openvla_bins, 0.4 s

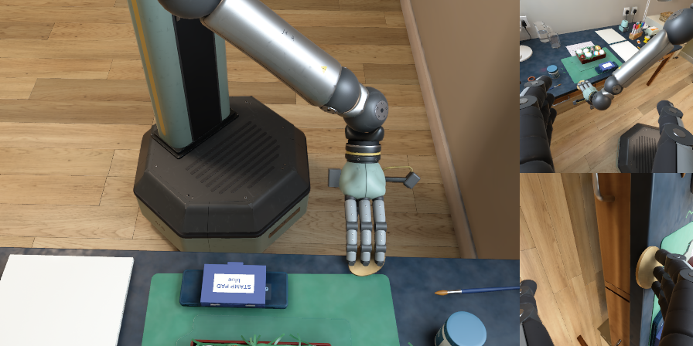R 174 123 887, -1 99 16, -3 16 -99, 126, tips 0 -94 133, 23 67 147, 0 67 147, -23 68 147. L 264 -348 721, -53 85 -4, -81 -49 32, 126, tips 0 76 145, 23 -74 147, 0 -74 147, -23 -74 147. Camera 1418, 0 -61 -79

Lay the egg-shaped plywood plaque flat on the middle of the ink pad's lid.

128 116 112 128 128 128 255 128 128 128 128 136 127 128 138 126 128 138 125 128 128 128 128 128 128 255 128 128 128 128 128 128 128 128 128 128 128 128
